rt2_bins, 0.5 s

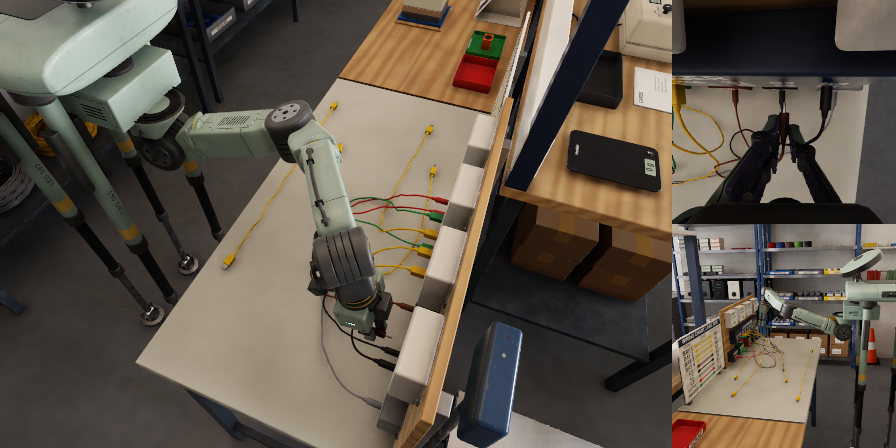R 825 -246 972, 18 11 -98, 2 -99 -11, 12. Base. Camera 882 -548 1664, -23 56 -79, 92 38 0

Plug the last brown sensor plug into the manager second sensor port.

0 133 128 127 128 128 124 255 128 128 128
